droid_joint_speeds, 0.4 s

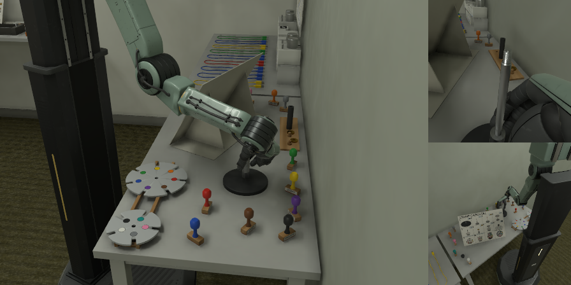R joints 7 21 62 41 -104 -72, 488 88 76, -48 11 -87, 21 98 0, 29, tips 19 32 148, 31 80 150, 8 80 149, -13 48 79. Torso joints 798. Base. Camera 956 -895 728, -45 76 -47, 86 51 0

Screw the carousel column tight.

[-0.40, 0.57, -0.97, -0.61, -0.25, -1.14, 0.75, 0.000, 0.000, 0.000, 0.000, 0.000, 0.000, 0.000, 0.000, 0.000, 0.000, 0.000, 0.000, 0.000, 0.000, 0.000, 0.000]
